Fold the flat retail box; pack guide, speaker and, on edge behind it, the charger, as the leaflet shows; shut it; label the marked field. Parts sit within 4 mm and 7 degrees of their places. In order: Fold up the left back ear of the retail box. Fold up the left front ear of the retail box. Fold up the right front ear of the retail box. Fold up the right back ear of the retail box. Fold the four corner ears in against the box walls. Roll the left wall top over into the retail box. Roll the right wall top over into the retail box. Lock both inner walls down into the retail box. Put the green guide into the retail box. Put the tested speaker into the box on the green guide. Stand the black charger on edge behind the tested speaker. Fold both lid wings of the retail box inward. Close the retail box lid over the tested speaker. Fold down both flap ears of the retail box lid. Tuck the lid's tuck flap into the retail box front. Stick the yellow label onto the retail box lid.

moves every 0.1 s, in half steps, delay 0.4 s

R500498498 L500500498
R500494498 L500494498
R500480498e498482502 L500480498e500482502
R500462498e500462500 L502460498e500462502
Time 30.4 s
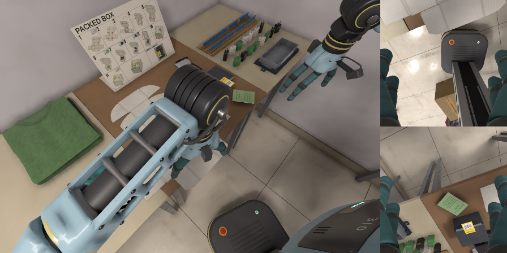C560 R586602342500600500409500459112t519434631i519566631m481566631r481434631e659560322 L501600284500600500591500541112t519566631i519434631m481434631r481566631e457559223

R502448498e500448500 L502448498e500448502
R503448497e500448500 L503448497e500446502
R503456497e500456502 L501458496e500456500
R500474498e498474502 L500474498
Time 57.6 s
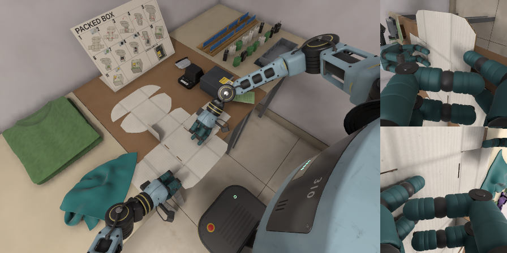C560 R500656322445563444457422455000t519471630i519479585m481479585r481471630e599590363 L485650284560550562465587464000t518528629i519521584m481521584r481533631e453579188

L485546484492502508500t500509501
L487542487492500508500t500511500
Lt500502500
L497510497497500503500t500497500
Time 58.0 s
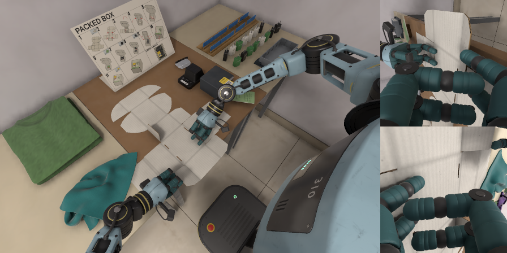C560 R500656322445562444457422455000t519471630i519479585m481479585r481471630e599590363 L485649284560550562465587465000t519527631i519521584m481521584r481527631e453579188

Lt500493500
hold
Lt500498500
L502500502
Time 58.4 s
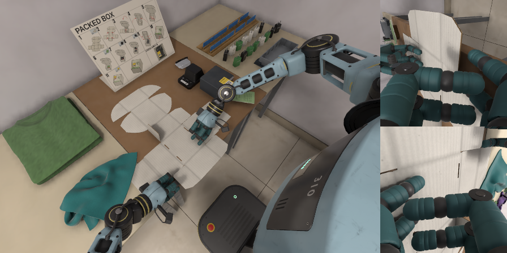C560 R500656322445562444457422455000t519471630i519479585m481479585r481472630e599590363 L483655283559554560462584462000t519533631i519521584m481521584r481524631e453579189

L505504505498500502500t500501500
L510506510
L515506516498500502500
L518498518
L518490518
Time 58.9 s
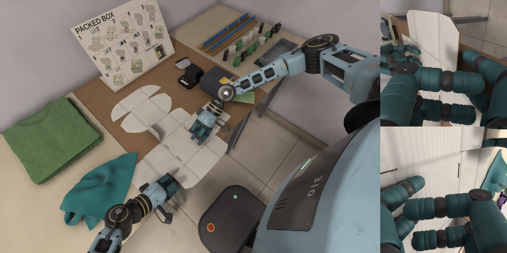C560 R500656322445562444457422455000t519471630i519479585m481479585r481472630e599590363 L483655283559554560462584461000t519529631i519521584m481521584r481524631e452579189

L518482518
L517476516502500498500
L518470518
L520466521
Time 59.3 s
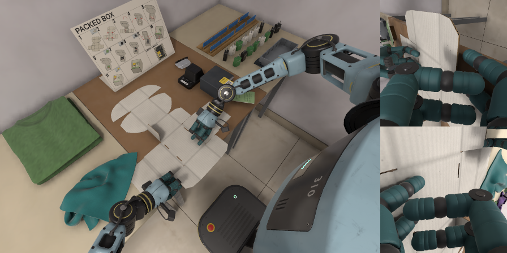C560 R500656322445562444457422455000t519471630i519479585m481479585r481472630e599590363 L486656285558556559461583460000t519529631i519521584m481521584r481524631e452580191

L525466526
L532468532
L537474537
L542484540
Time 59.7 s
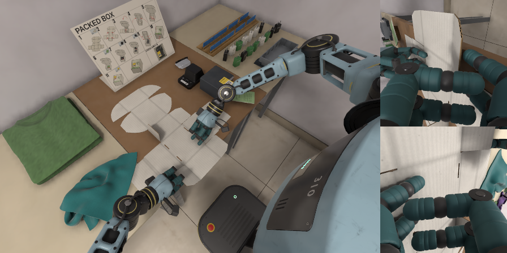C560 R500656322445562444457422455000t519471630i519479585m481479585r481472630e599590363 L488652288558555560461584461000t519530631i519521584m481521584r481524631e451579192

L542496542
L540510542
L535524537
L529536527
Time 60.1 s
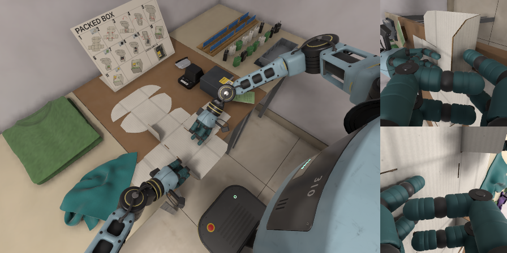C560 R500656322445562444457422455000t519471630i519479585m481479585r481472630e599590363 L493646293558555560461584461000t519530631i519521584m481521584r481525631e450577196

L522538519
L512538511t500501499
L507530506
L502522502
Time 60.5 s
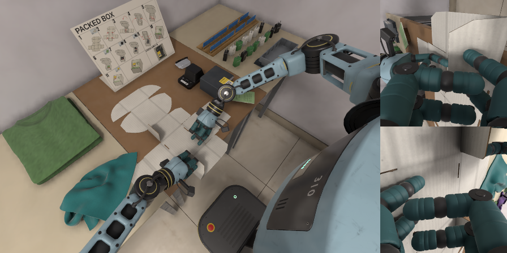C560 R500656322445562444457422455000t519472630i519479585m481479585r481472630e599590363 L501648301559555560462584461000t519530631i519521584m481521584r481524631e448579207

L500514500t500502500
Lt500506502
L502494502t499511503
L502466502500500502500t499513504
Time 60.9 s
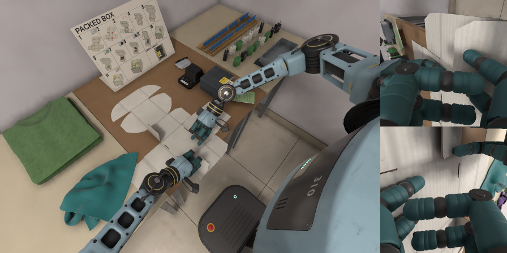C560 R500656322445562444457422455000t519471630i519479585m481479585r481472630e599590363 L503654303559555560462584461000t519528630i519521584m481521584r481524631e449583210

R500498500 L498438498497500503500t499515503
R493454505 L492414492497500503500t500513501
R486422515 L485414484497500503500t501503499
R480412526t498509500r500505500 L482434478495500505500t501493499
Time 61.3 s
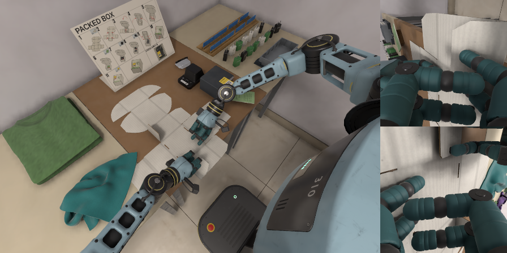C560 R500656322445562444457422455000t519471630i519479585m481479585r481472630e599590363 L503655303559555560462584461000t519526630i519521584m481521584r481523631e449583210

R476422532t498517500 L481456473495500505500t501489498
R471432537 L479468473495502505500t500491499
R475446531t500504499 L482478480495502505500
R483468519 L489486487
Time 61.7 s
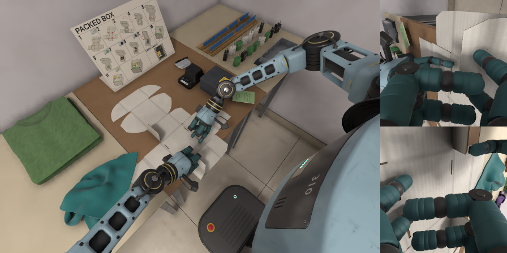C560 R498647324445562444457422456009t520453631i519479585m481479585r481462631e599585364 L501641301557557559460582459003t518541633i519521584m481521584r481523631e447568207

hold
R502496502
hold
R502500498
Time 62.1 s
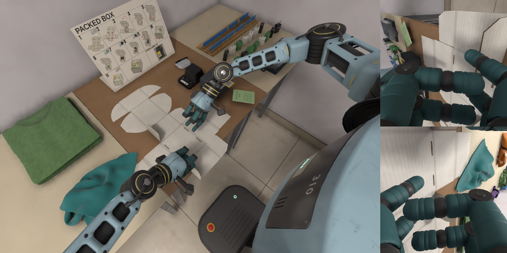C560 R493636330445562444457421456000t519471631i519479585m481479585r481470631e597582365 L497635297555561557457579457000t519530631i519521584m481521584r481523631e448563202

hold
hold
R500502498 L503500497
hold
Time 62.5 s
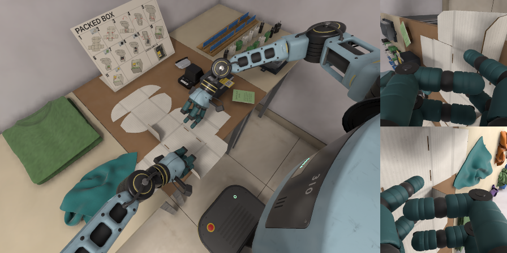C560 R493635330445562444457421456000t519470631i519479585m481479585r481470631e597581365 L497635297555562556457579456000t519530631i519521584m481521584r481523631e448563202

hold
hold
R542506497500500502500 L486502528
R581512496 L469504555
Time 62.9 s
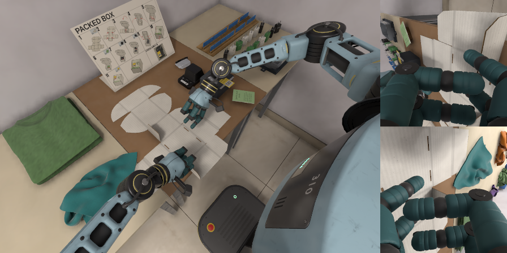C560 R493636330445562444457421456000t519470631i519479585m481479585r481470631e597582365 L497635297555562556457579456000t519530631i519521584m481521584r481523631e448563202

R610516494497500503500 L457504574
R616516495 L458506577
R616516493496500501500 L463522565
R612518492 L473540547
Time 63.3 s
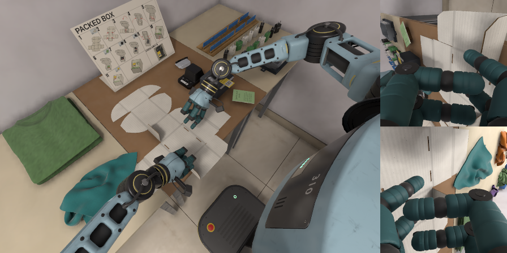C560 R496636330445562444457421456000t519470631i519479585m481479585r481470631e603581365 L495635299555562556457579456000t519530631i519521584m481521584r481523631e447564205

R596536491 L489556522
R574554490500498498500 L504566499
R541574489503498497500 L514570485
R517580489505498495500 L517570479
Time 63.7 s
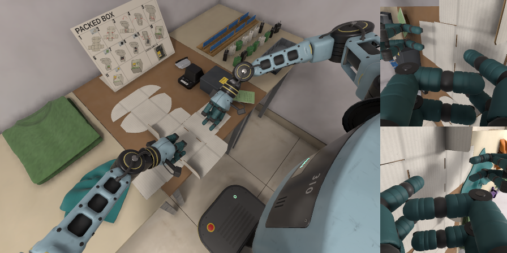C560 R516639329443560443458420457000t519470631i519479585m481479585r481470631e622580361 L488638312556562556457579456000t519530631i519521584m481521584r481523631e447569215

R502566492505498495500 L512558484
R499542496 L506542491
R497520495 L503528497
R495508493 L501520496
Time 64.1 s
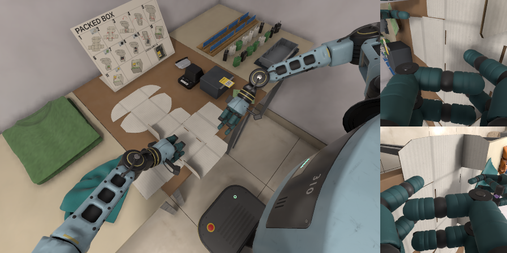C560 R528649328444561443457420457000t519470631i519479585m481479585r481470631e626581359 L489649312556561556457579457000t519530631i519521584m481521584r481523631e447576217

R494504490500502500500r500497500 L502516498t500507501
R492502492497500503500r500494501 Lt500514502
R492500492495500505500r500491501 Lt500522502
R492498492492500506500r500489501 Lt501526502
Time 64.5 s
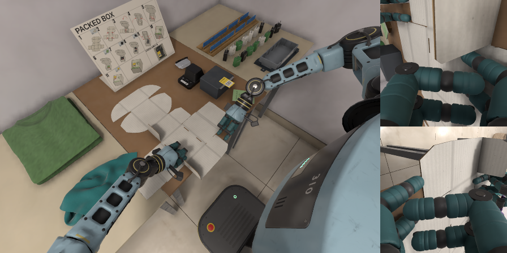C560 R528656327446563444457422455000t519470631i519479585m481479585r481472631e624583359 L490656311555561556457579456000t519526630i519521584m481521584r481523631e448579218

R492494492490500508500r500489501 Lt501526502
R493488494487500511500 Lt501526501
R493480494487500513500t499502501r500494502 Lt501526501
R493472494487500513500t499505501r500497502 Lt500526501
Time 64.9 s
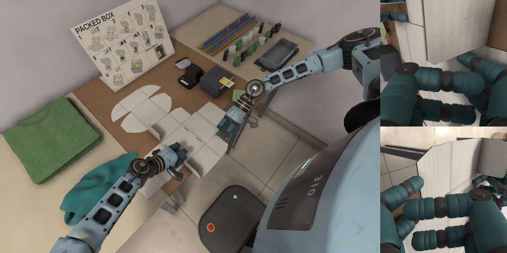C560 R527656326444561444458421456000t519470631i519479585m481479585r481472630e623584359 L490657311555562556456578456000t518524629i519521584m481521584r481522630e448580218

R492464492487500511500t499510500r500503502 Lt500526501
R488462489489500512500t499515498r500509501 Lt499526501
R483464484490500510500t499518496r500510500
R484474482t499517495
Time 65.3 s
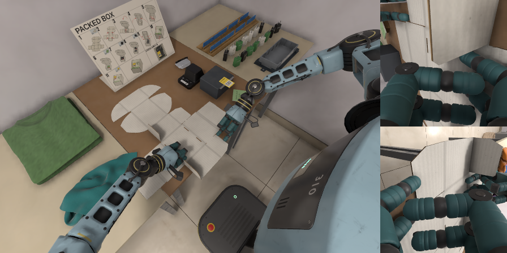C560 R527654326441554440462416461000t519465632i519479585m481479585r481465632e625585359 L490656311555562556456578456000t519525630i519521584m481521584r481523631e448579218

R495498495498500502500t500509496r500501500
R512522511505500495500t500498499 Lt500526501
R520540521508500492500t501485502 Lt501526501
R518544520510500490500t501478503
